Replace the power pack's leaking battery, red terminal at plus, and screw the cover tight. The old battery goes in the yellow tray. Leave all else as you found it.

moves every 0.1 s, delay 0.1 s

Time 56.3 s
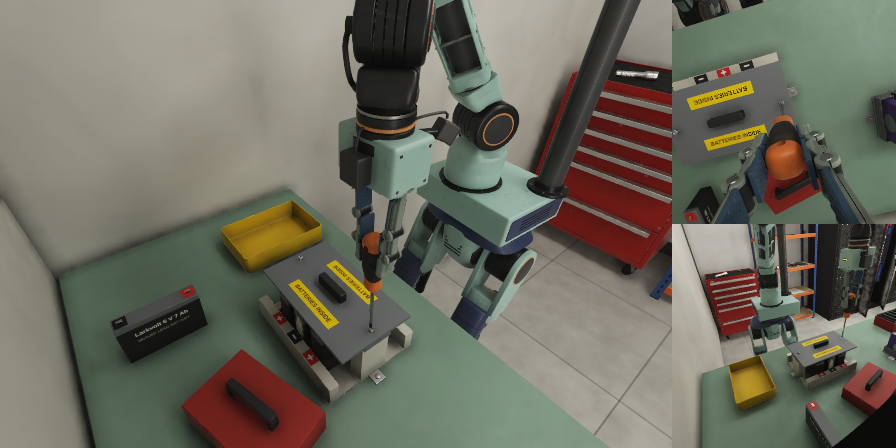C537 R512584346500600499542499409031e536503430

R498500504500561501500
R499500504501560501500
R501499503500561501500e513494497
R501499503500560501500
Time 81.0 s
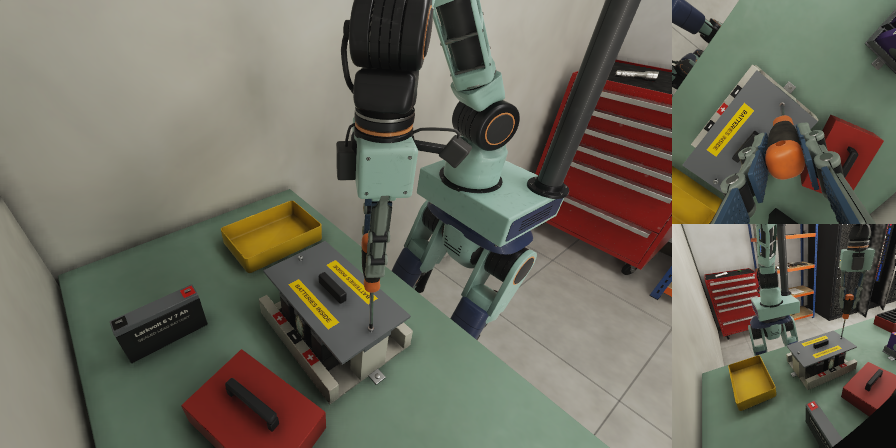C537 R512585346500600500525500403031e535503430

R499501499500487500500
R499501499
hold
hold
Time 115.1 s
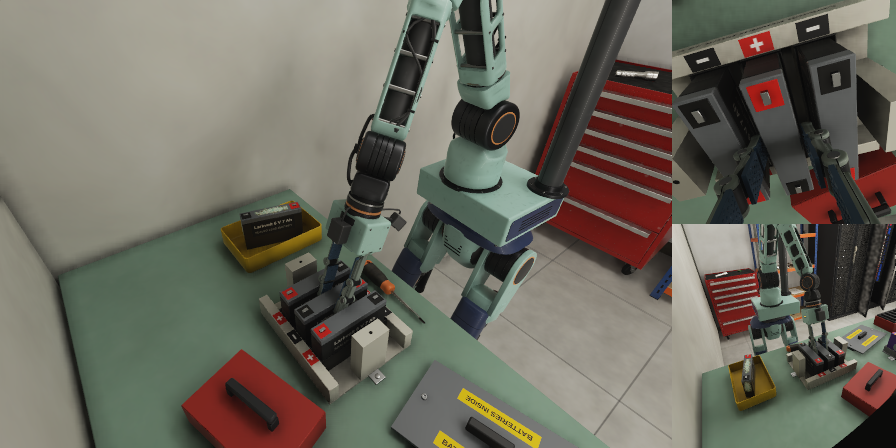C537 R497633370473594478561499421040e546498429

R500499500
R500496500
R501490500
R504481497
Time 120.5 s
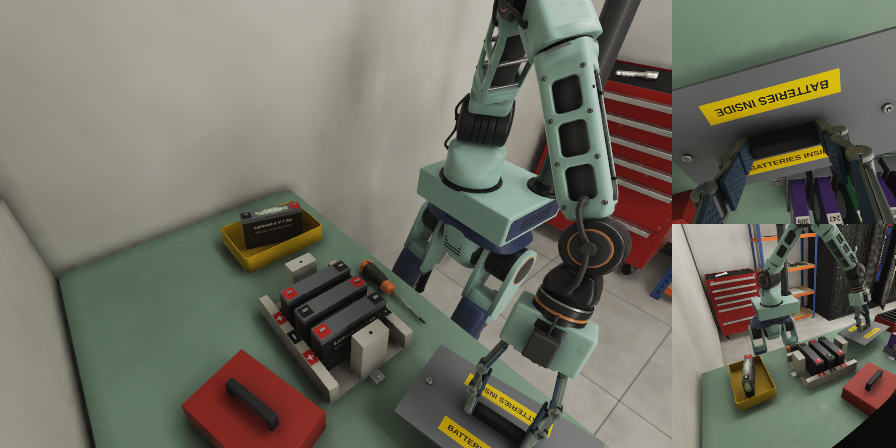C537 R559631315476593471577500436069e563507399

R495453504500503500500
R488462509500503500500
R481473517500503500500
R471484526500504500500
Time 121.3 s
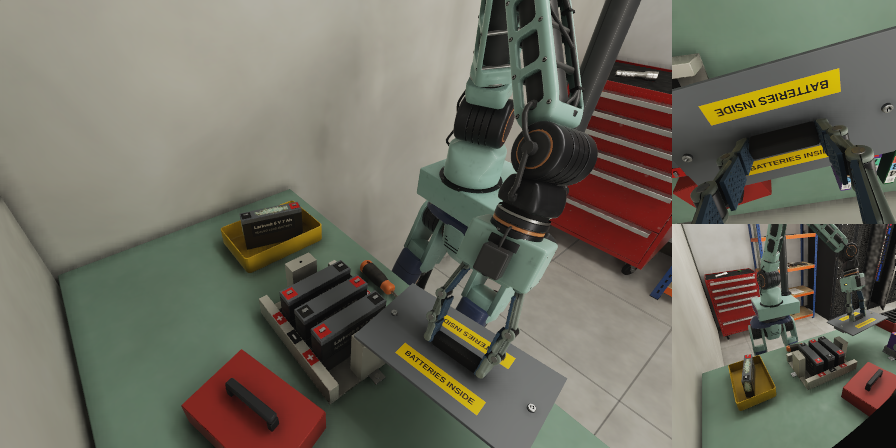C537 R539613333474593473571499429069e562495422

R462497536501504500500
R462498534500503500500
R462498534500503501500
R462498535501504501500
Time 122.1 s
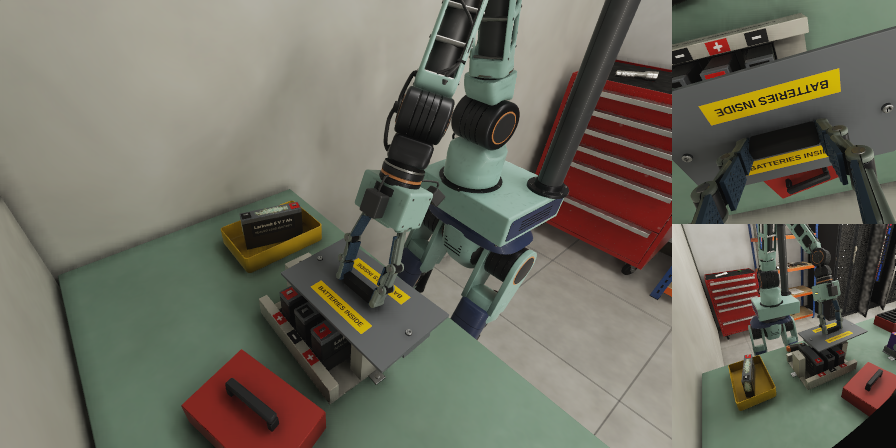C537 R505613363471593476564500423069e561492436

R475510523501503500500
R484510515
R491508508500501501500
R497504504
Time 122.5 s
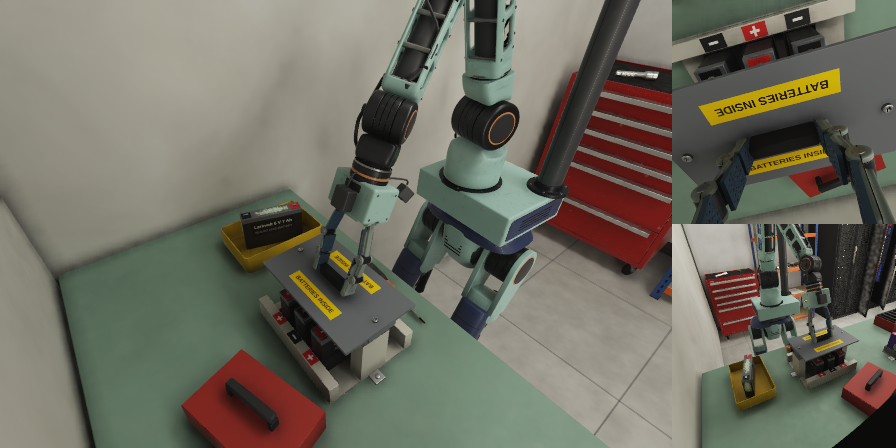C537 R497618370470593477561500421069e557493437

hold
hold
hold
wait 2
R500501500
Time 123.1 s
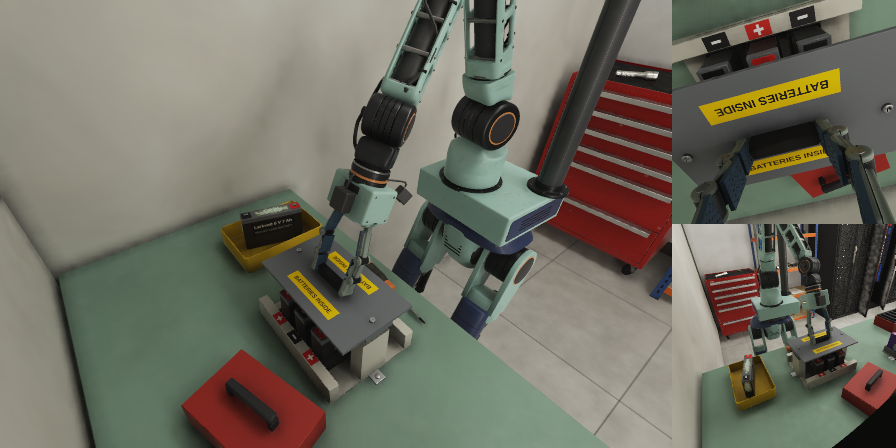C537 R497618370470593477561500421069e557493436

R500503500
R501505500
R501506500500501500500
R501506500
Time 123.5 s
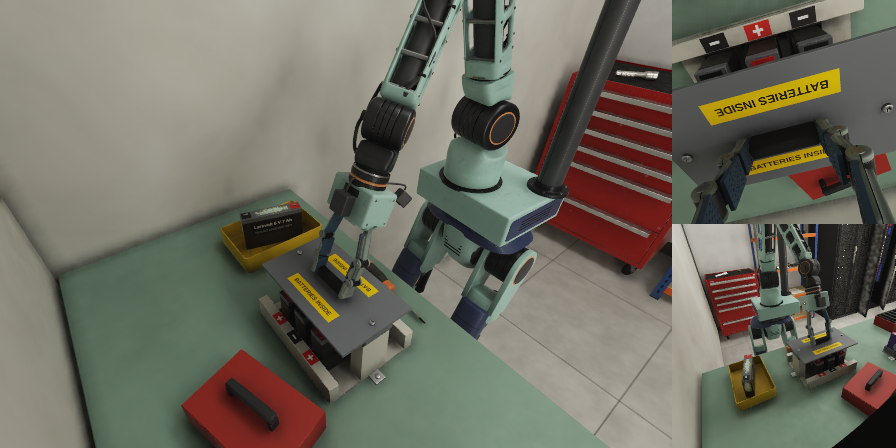C537 R497620370470593477561500421069e556493435

R500504500
hold
hold
hold
R500505500
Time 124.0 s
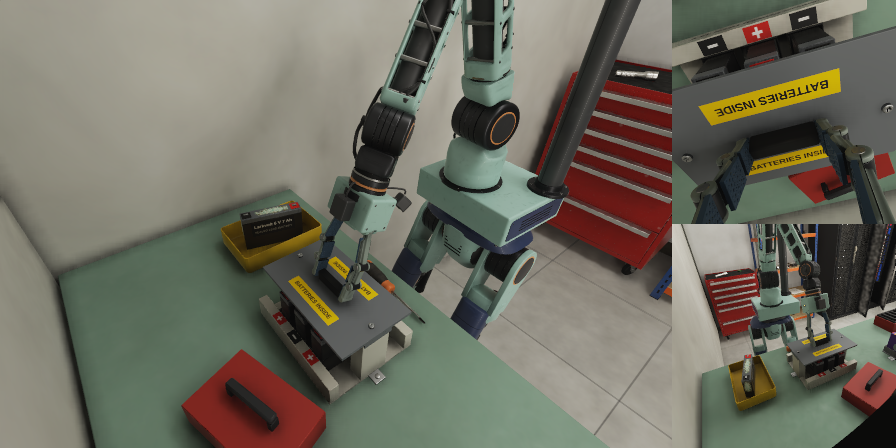C537 R497621370470593477561500421069e555494434

R500510500
R501508501
hold
hold
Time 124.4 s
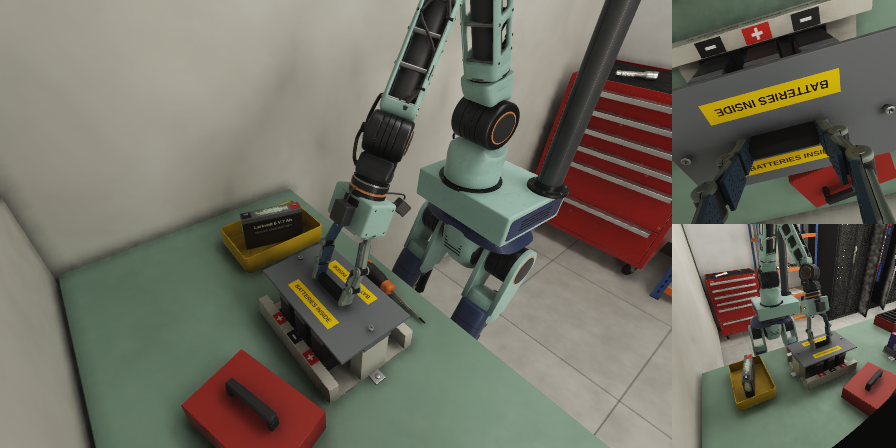C537 R497624370469592477561500421069e554494433

R500501500
R500502500500500499521
hold
hold
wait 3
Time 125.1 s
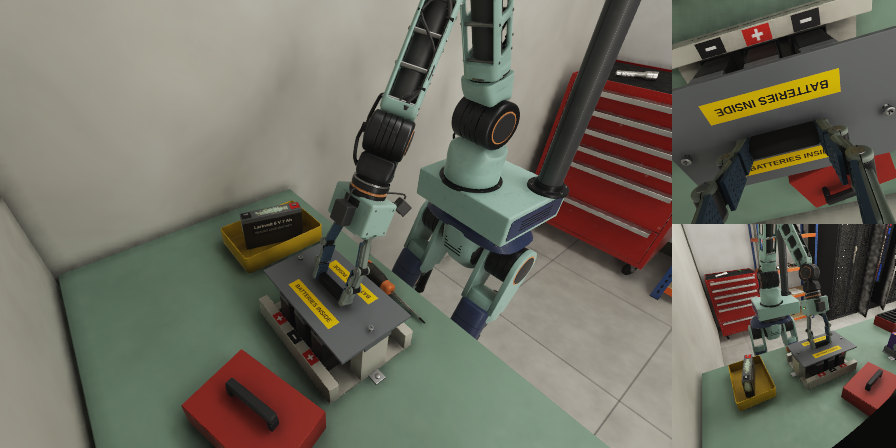C537 R497624370470593477561500421071e554495433

hold
hold
R500499500
R500495500
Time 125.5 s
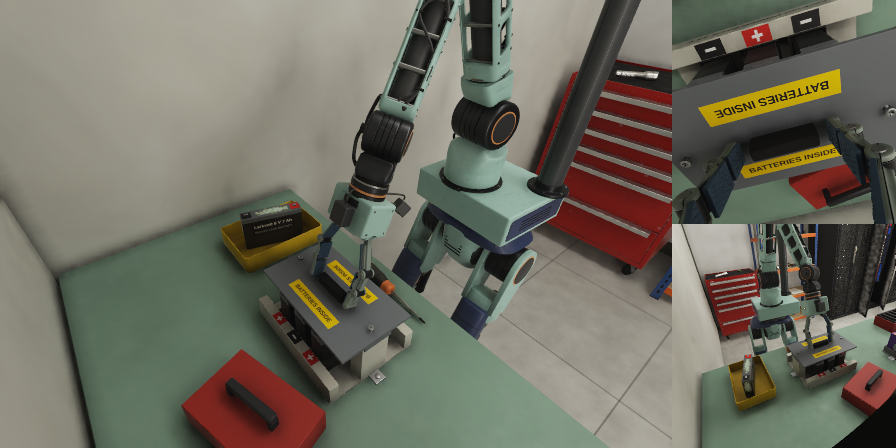C537 R497624370470593477561500421090e553495433

R500490501499501500468
R502485505498504498500
R505483510497508494500
R509485519494515489500
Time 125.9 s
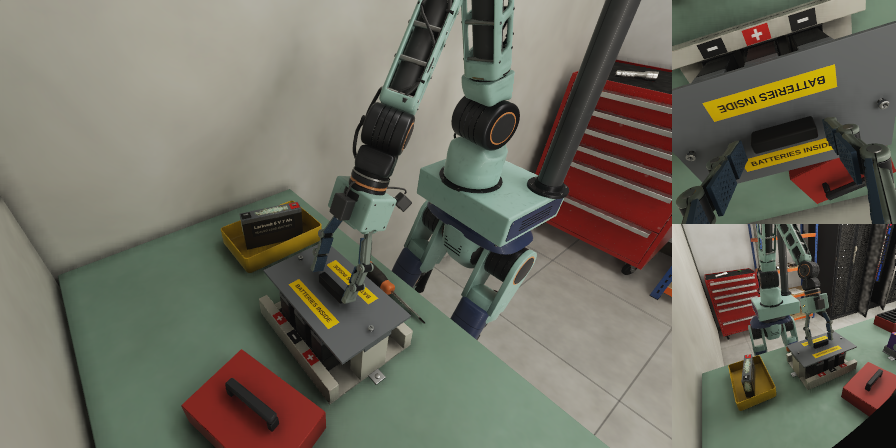C537 R498620371471593477557497418074e557493438

R513491527492522485500
R516497533492527481500
R517501535492529478500
R518503536493530477500
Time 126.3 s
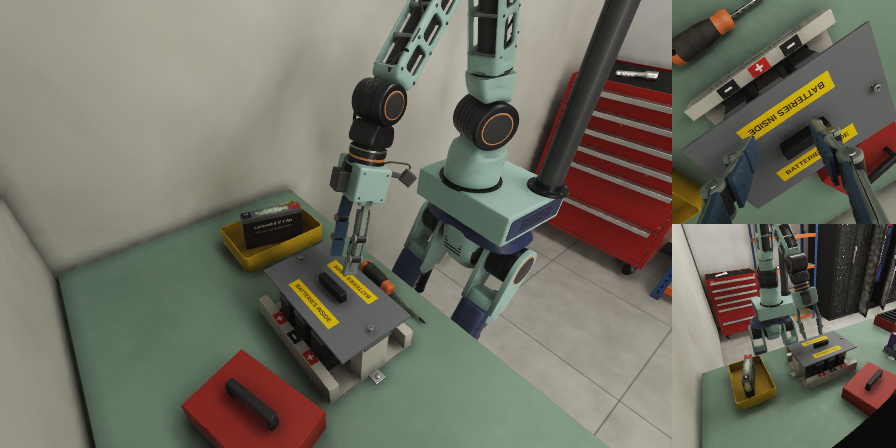C537 R503616384485595474524478405058e563490445

R518503537494531477500
R517506535496531477500
R515510532498531477500
R513518527500531476500
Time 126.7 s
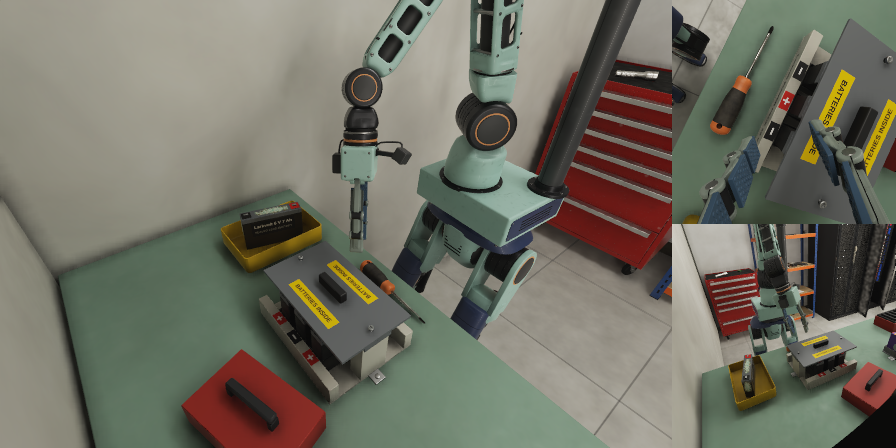C537 R510619399504595468471470409058e562490448

R510525522502530475500e460511511
R507529516503527477500e453515512
R505528511503522481500e457516509
R504521506503515487500
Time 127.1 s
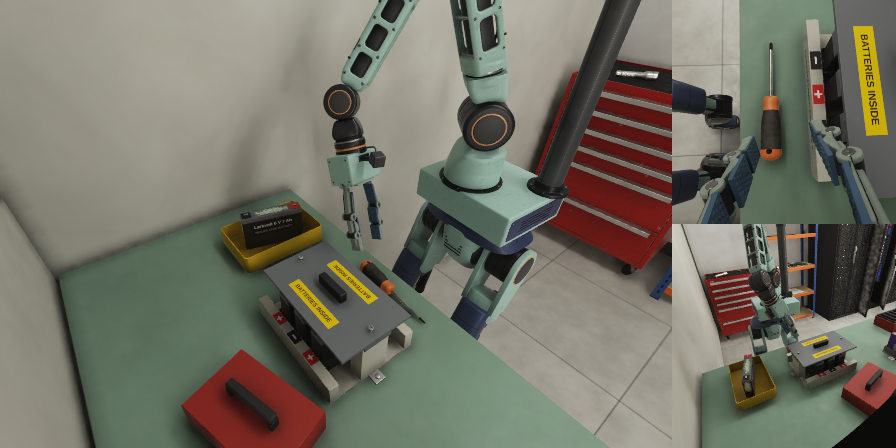C537 R514629408523590464428490431058e544496453

R502513503502509492500
R501505502501504497500
hold
hold
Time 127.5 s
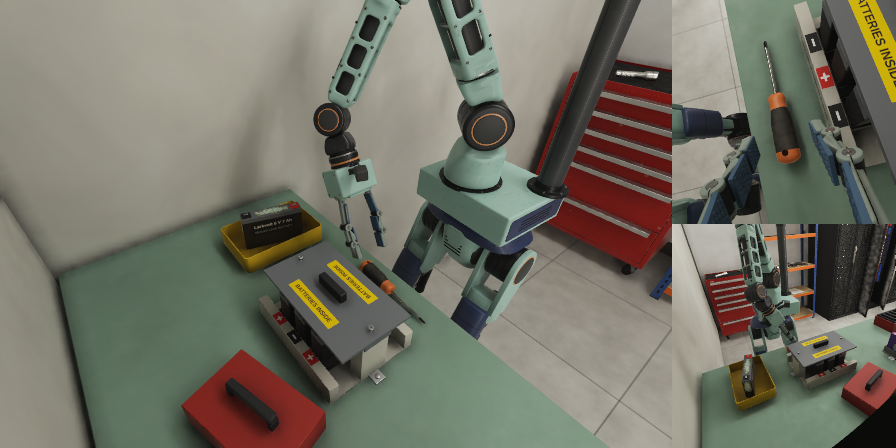C537 R515634409528588462420500440058e539498453

hold
R500500500500500500500
hold
R500502500
R501506499
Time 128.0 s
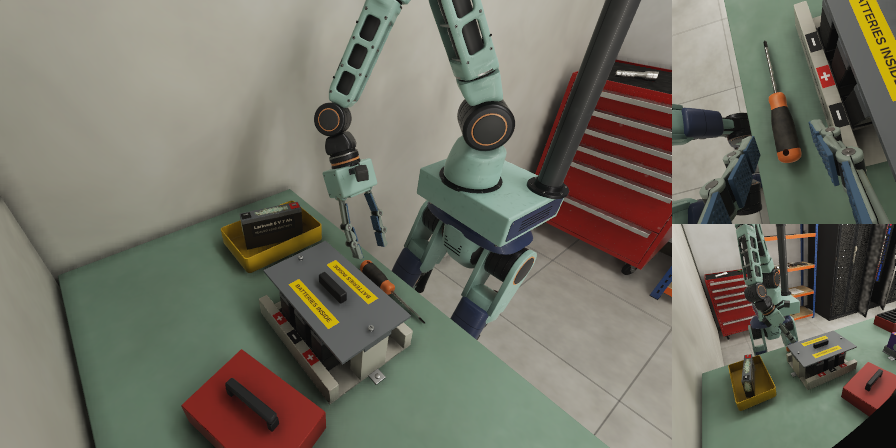C537 R515634409528588463420500440058e539498453

R503513498
R505519497
R506523496500501500500
R506525494
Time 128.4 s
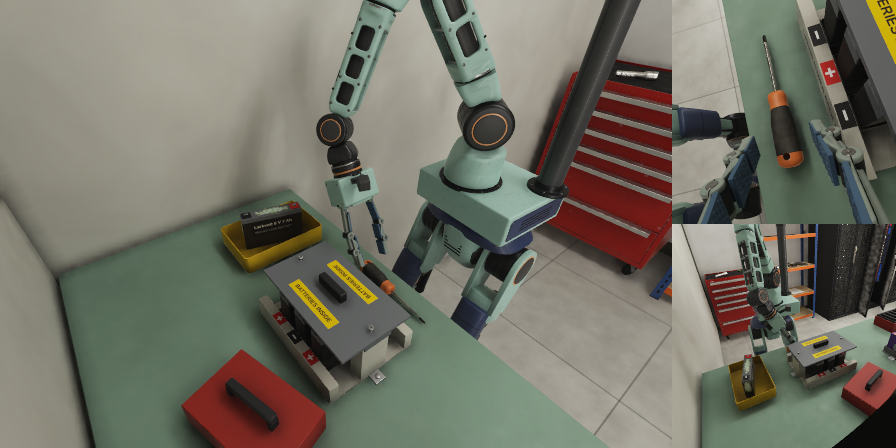C537 R517642408528588462420500441058e532502454

R506522493
R505518494
R504513495
R502508497
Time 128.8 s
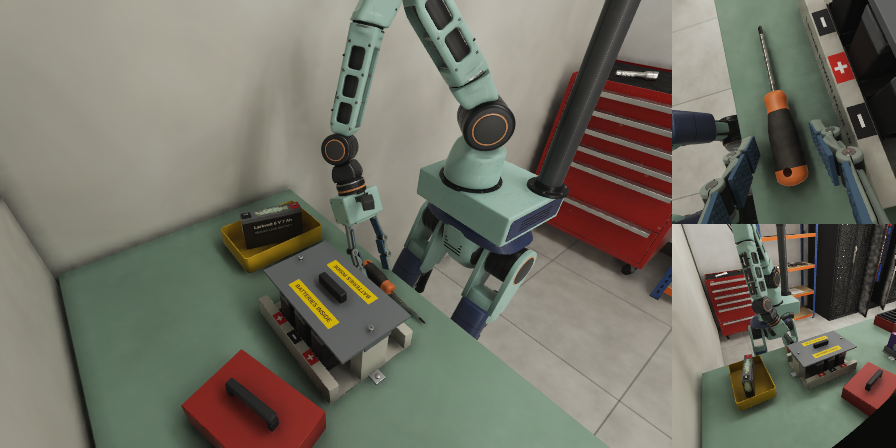C537 R519650405528588462419500441058e525507454

R501504498
hold
hold
R500500500500500500460
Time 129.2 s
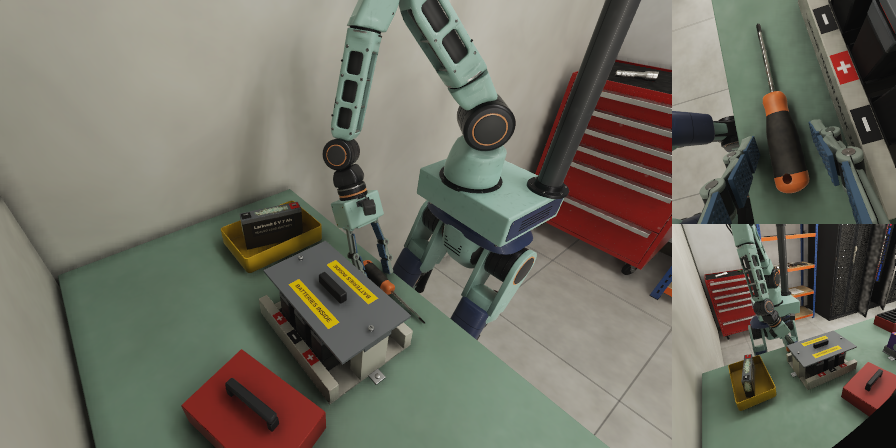C537 R519651405528588462419500441058e524508453

R500500500500500500460
R500500500500500500460
R500500500500500500460
R500500500500500500464
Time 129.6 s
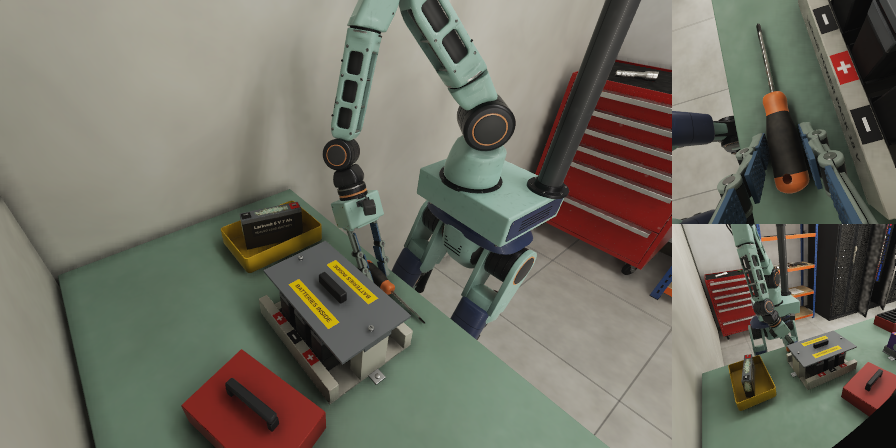C537 R519651405528588462419500441033e524508453

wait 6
R500501500
hold
hold
R500496500
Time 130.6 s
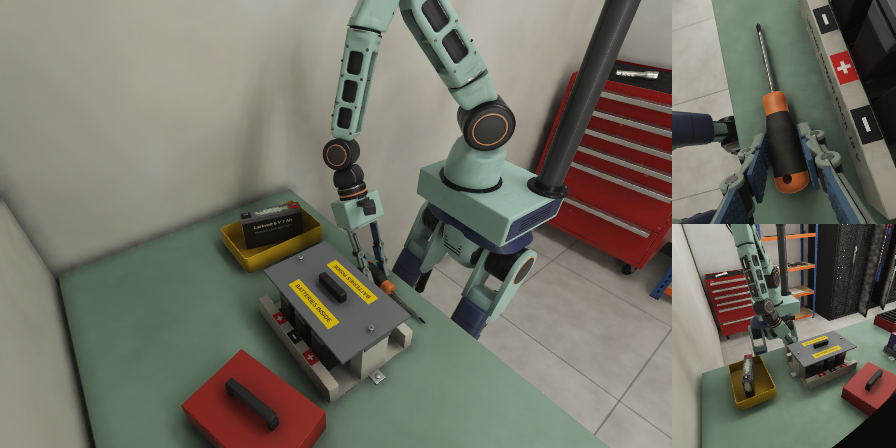C537 R519651405528588462419500441032e524508453

R500489500
R499477500502500501500
R497467502504500503500
R493459504510500507500
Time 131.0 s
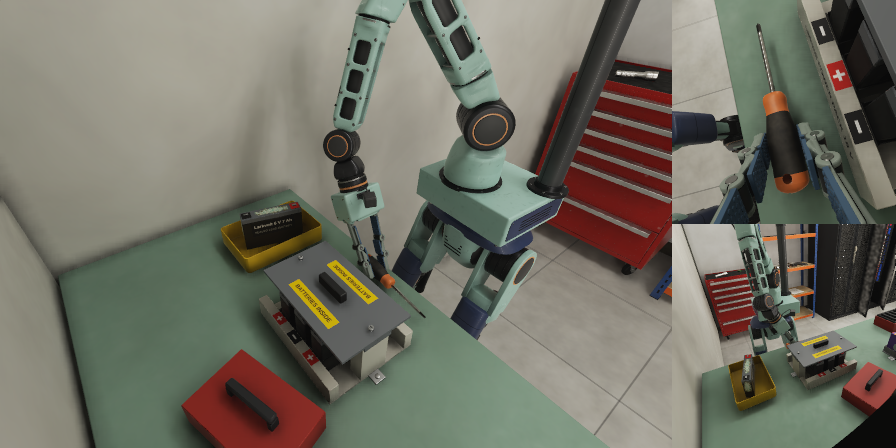C537 R519642405525590465419500441032e535501451

R489456506515500511500
R486454508521499515500
R484453510525499518500
R482454511527499519500
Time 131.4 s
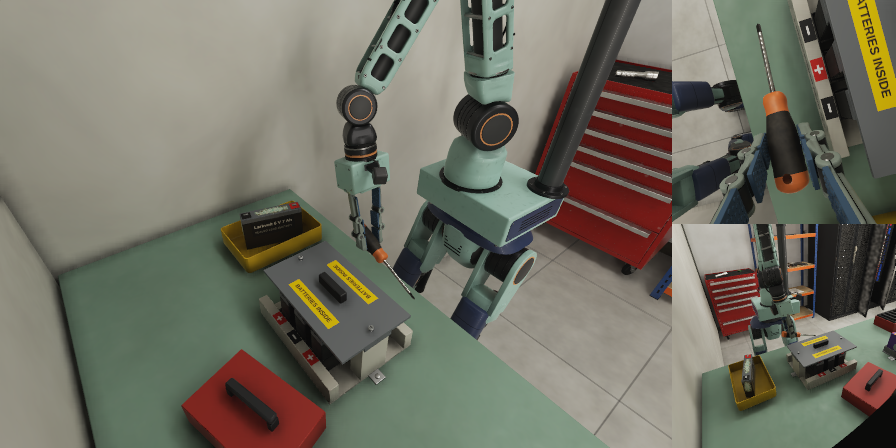C537 R514622409505600492420499440032e563490445

R480455511527499520500
R479454511528499521500
R480455511527499520500
R479456510527500520500
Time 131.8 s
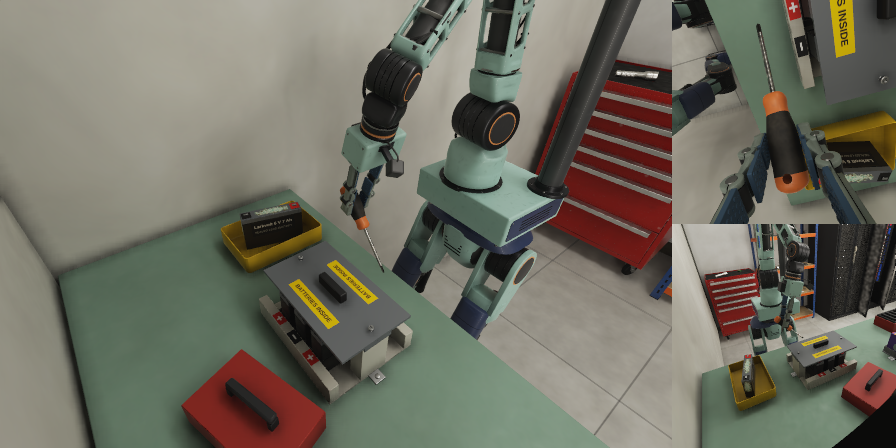C537 R506603414475592531421499439032e573489444

R479459509527500520500
R475465502525499518500
R472476494522499515500e464510473
R467489485518500512500e454516466
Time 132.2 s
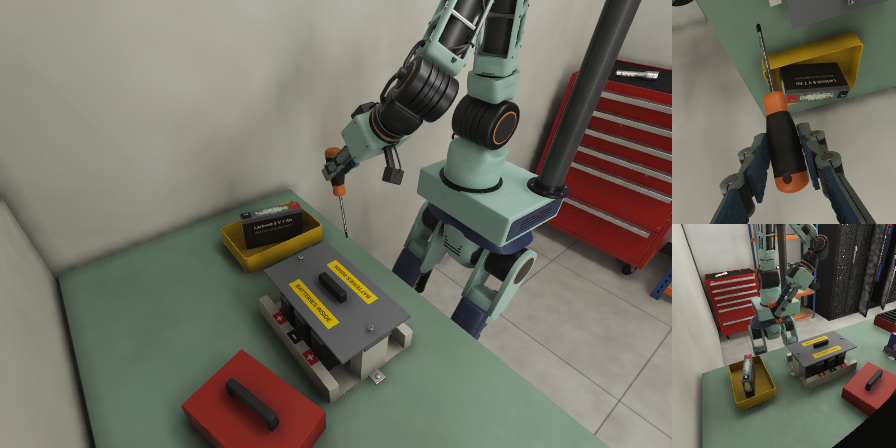C537 R496588415454566559421500439032e563492436

R463502477513500509500
R463510471508499506500
R467514471505499504500
R475514474
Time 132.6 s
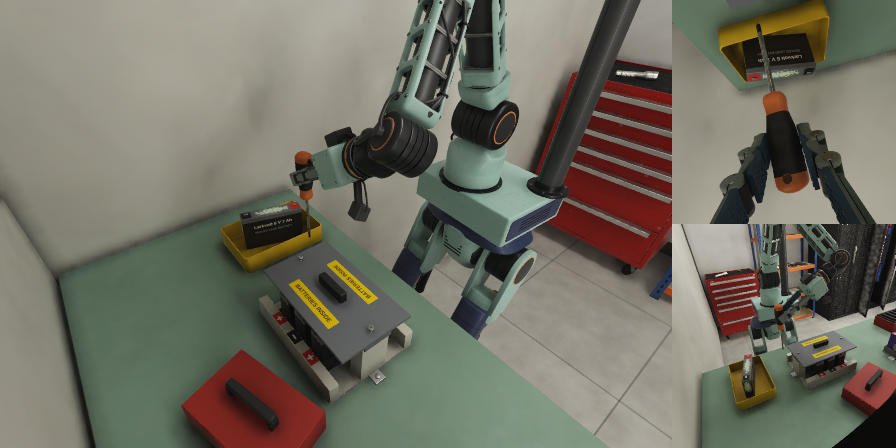C537 R481590403449553568420500440032e545502421

R483512478499499500500
R492507482495499497500
R498503486492499494500
R501500492487499490500
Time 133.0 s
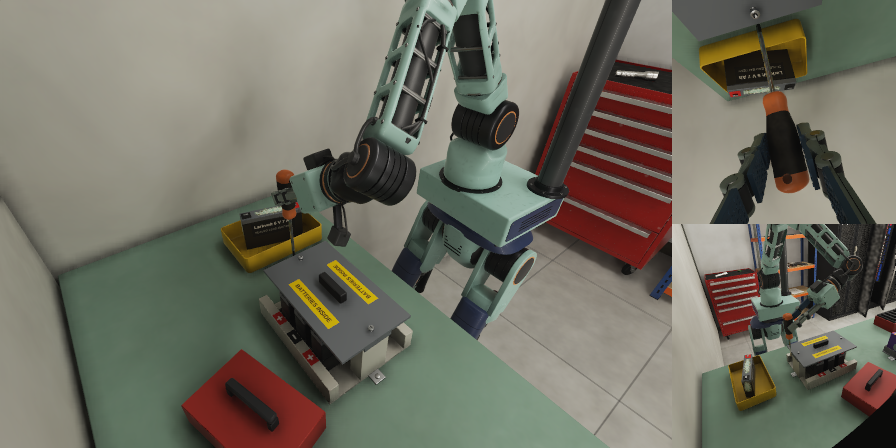C537 R476593395450558564421500439032e541505417

R501499496484500487500
R502499498481500485500
R501499499479500484500
R500498501478500484500
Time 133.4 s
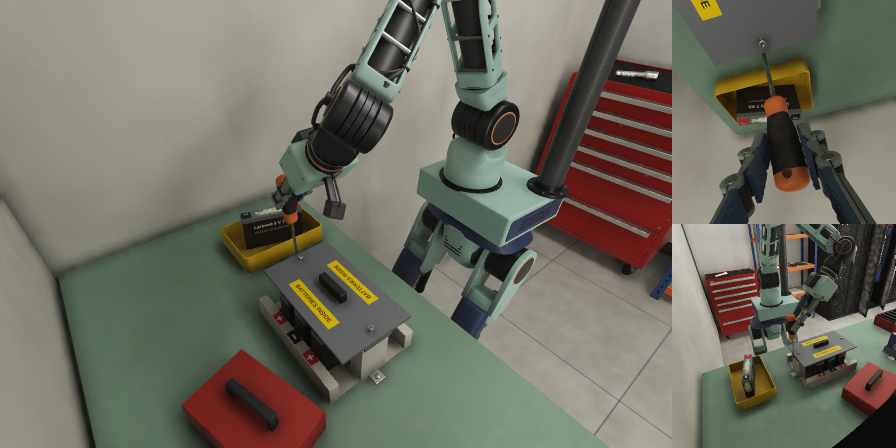C537 R476593394464581546421500439032e544499429

R499498501479500484500e503492530
R498499501479501484500
R498499502479501484500
R499499501479500485500
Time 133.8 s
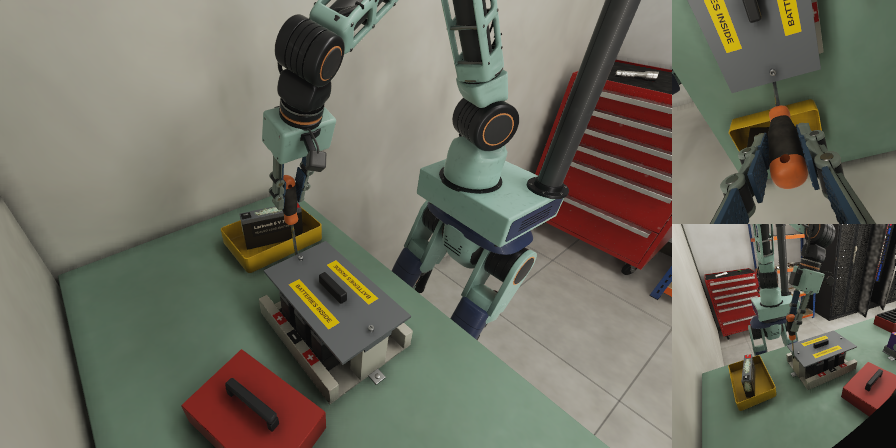C537 R476592395485597520421500439031e545497440

R499499501482500487500
R500500500487500491500
R500500499492500494500
hold
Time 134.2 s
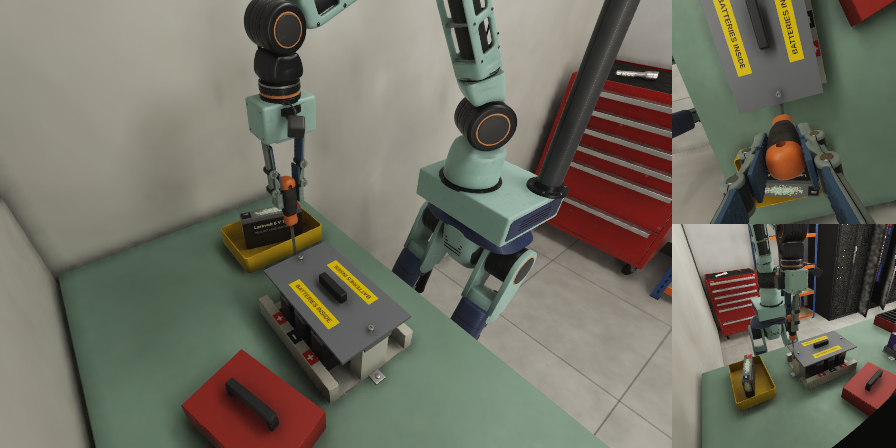C537 R475592396499600501421499439031e543497445

hold
hold
R501493500
R500484501499499499500
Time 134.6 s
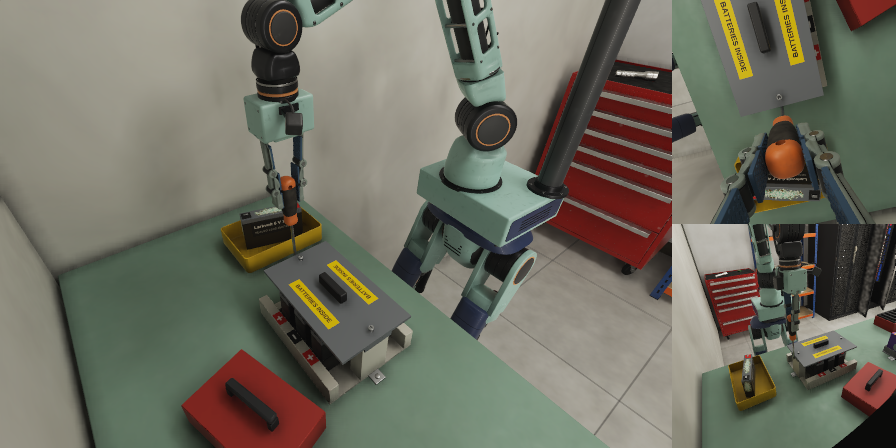C537 R475591396499600500421500439031e543497445

R500477502499492499500
R499475502499481499500
R499482502500466500500
R499490501500453500500
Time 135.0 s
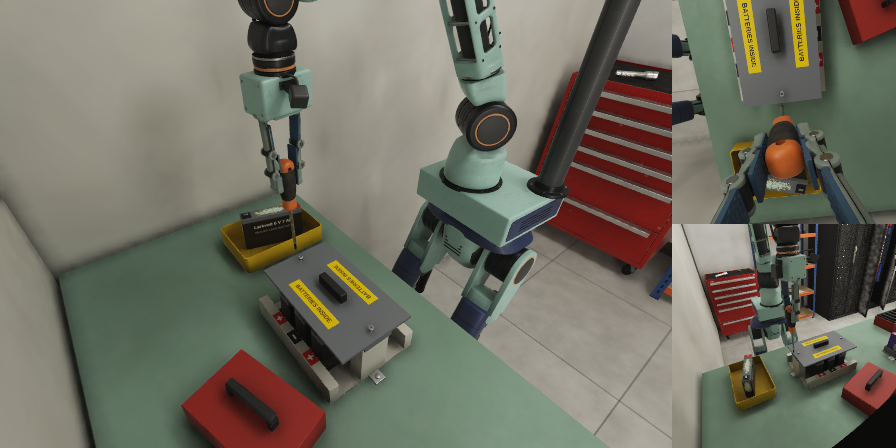C537 R475582396500600499442499418031e545496447

R499495501500446500500e495502508
R499496500499443500500e494502509
R500496500499444500500e495502508
R501496500500444500500e495502507
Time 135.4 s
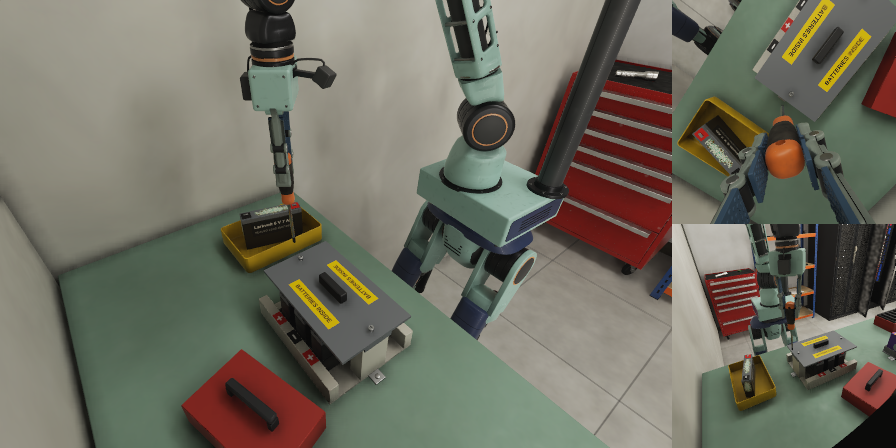C537 R475580396500600499520499402031e543497450

R501497500500444500500e494502508
R501497499500444500500
R501498498500443500500
R503499497500443500500
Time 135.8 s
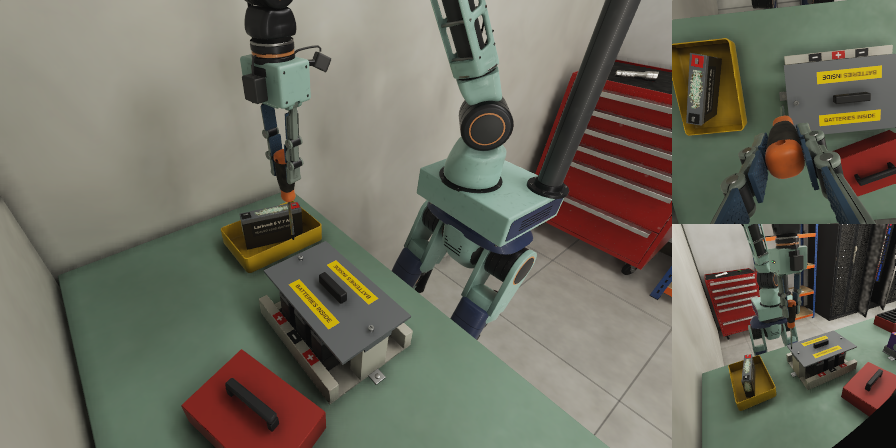C537 R475578396500600500586500449031e541497453

R503500498500444500500e491505511
R503500498499443500500
R502500498499443499500
R503500497500443499500
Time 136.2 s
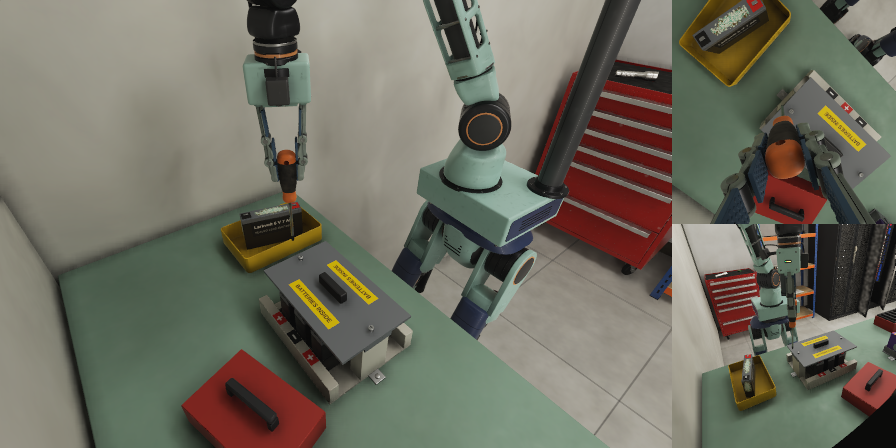C537 R476578395500600500595500531031e537500458

R503500496500444500500e487509513
R503500497499443500500e485511515
R503500498499444500500
R503500497499445499500
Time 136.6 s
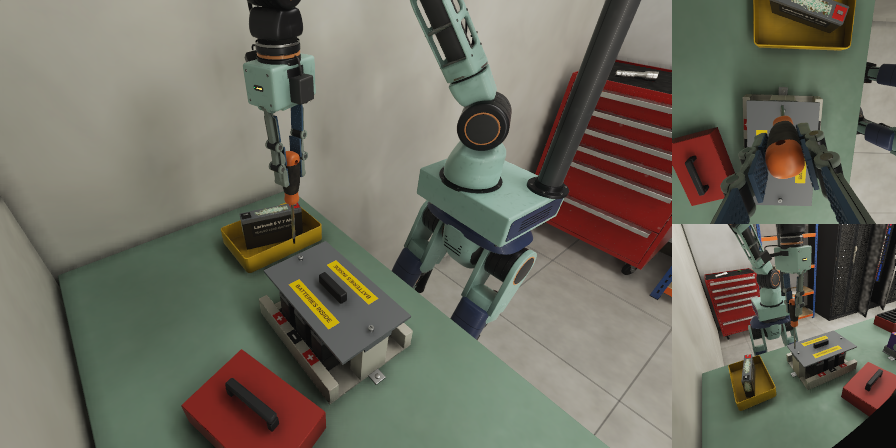C537 R478578394500600500539500592031e531504464

R503500497500445499500
R503500497500444500500e480517512
R503500497499443500500
R502500497499447500500
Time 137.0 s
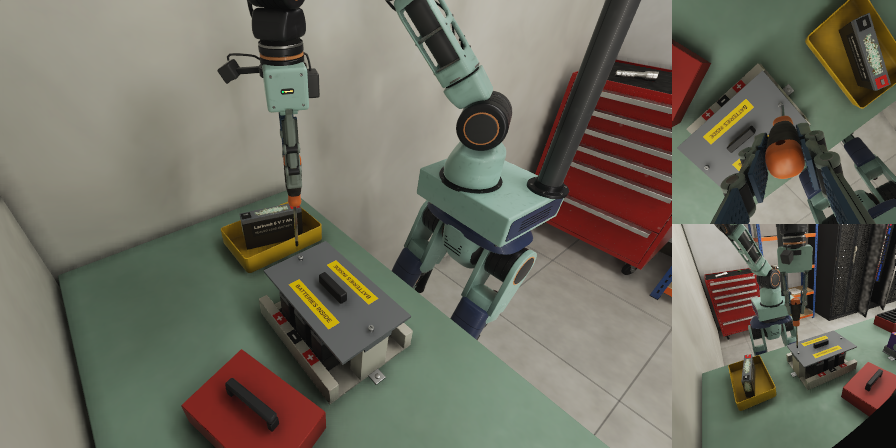C537 R479578392500600500458500591031e523511469

R502500498500459500500
R502500498500473500500
R501500499500486499500
hold
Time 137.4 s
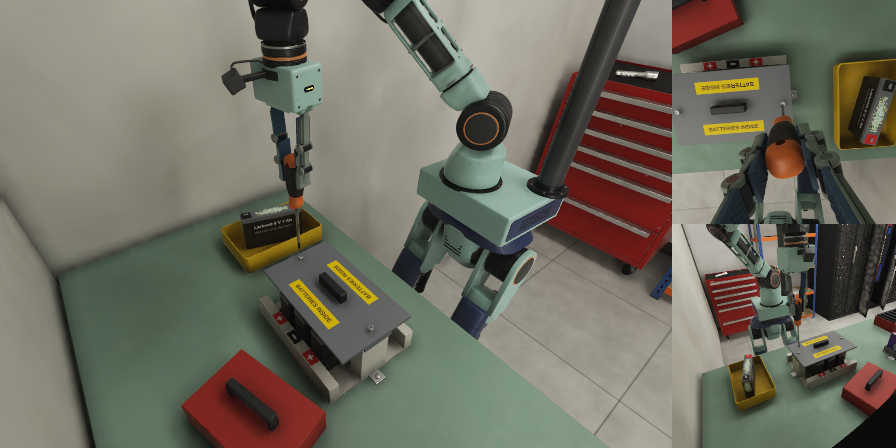C537 R480578392500600500423500564031e519515470

hold
hold
R500502501500500501500
R500505503
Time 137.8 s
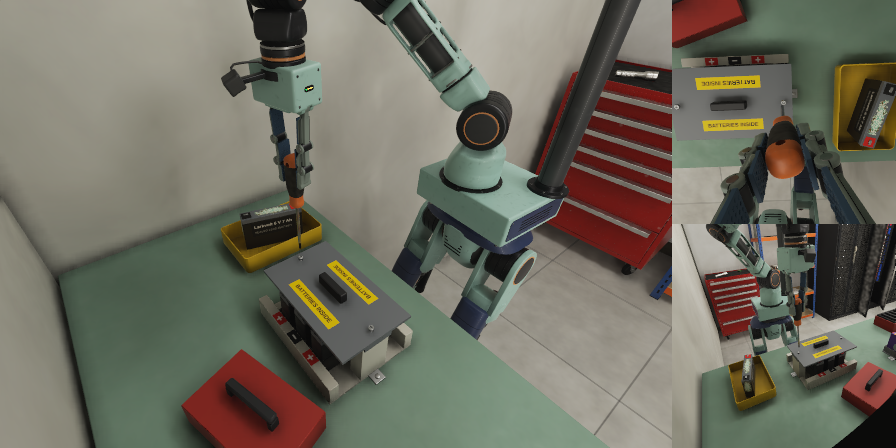C537 R479579392500600500423500564031e519515471

R501508502
R501511501
R500512500
R500510500
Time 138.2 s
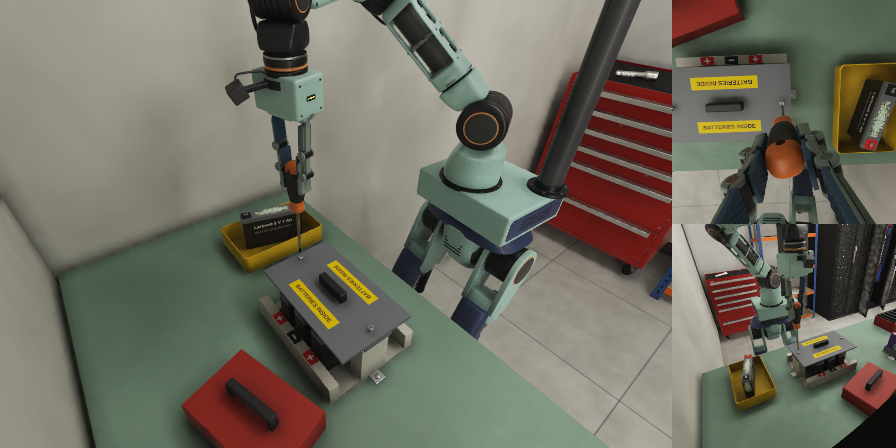C537 R480583393500600500423500564031e518516472

R500508500
R500507500500504500500
R501505500500525500500
R502504499500547500500
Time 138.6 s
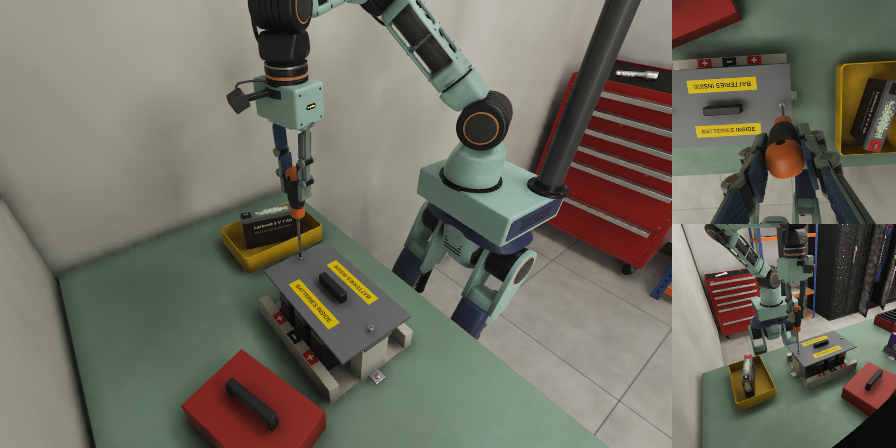C537 R480585393500600500434500575031e520515471

R503504498501558500500e517482487
R502504497501562500500
R501504497501562500500
R501504497500560500500
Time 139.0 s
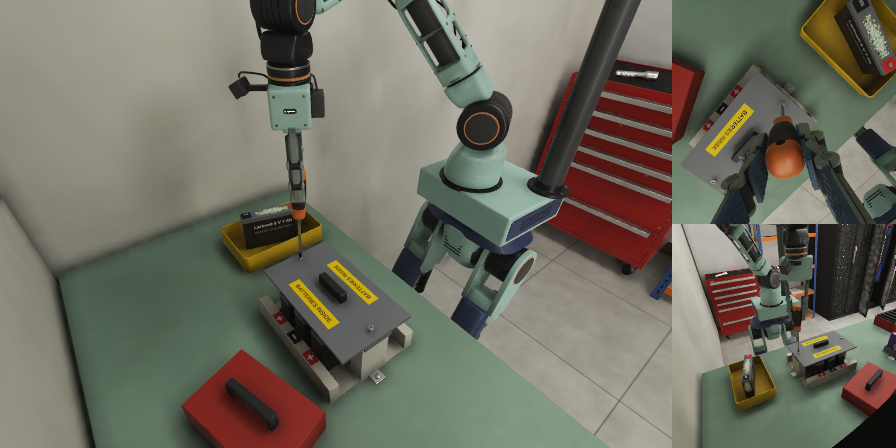C537 R480585391500600500515500599031e528506465

R500504496500560500500
R499504496500560500500
R498504496501560500500e511492484
R498504497500560500500e509494486
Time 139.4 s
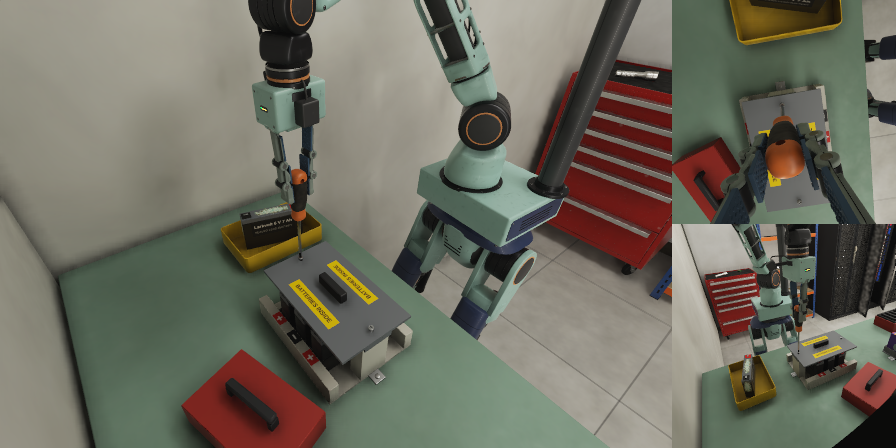C537 R480585390500600501586500551031e534501457

R497504498500562500500e510494487
R497504499500561500500e509494487
R497504499500561500500e509495488
R497503500500560500500e508496489
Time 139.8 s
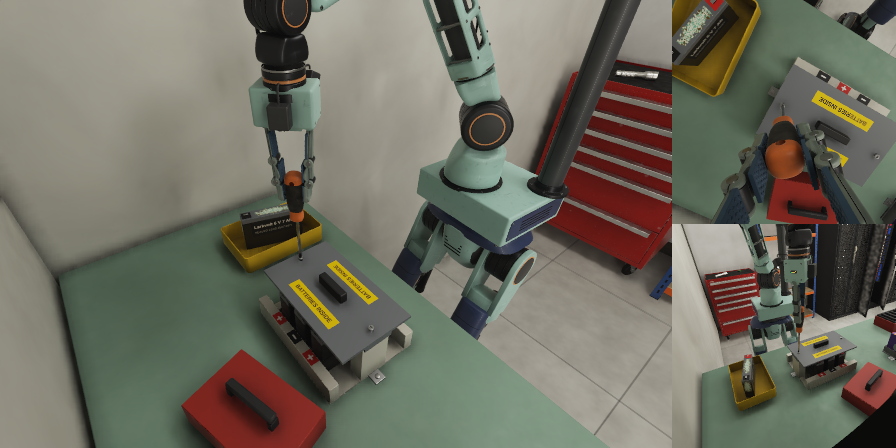C537 R479586390500600500593500464031e538499452

R497503500500561501500
R497503501501561501500
R497503501501562501500
R498503502500561501500e506498494
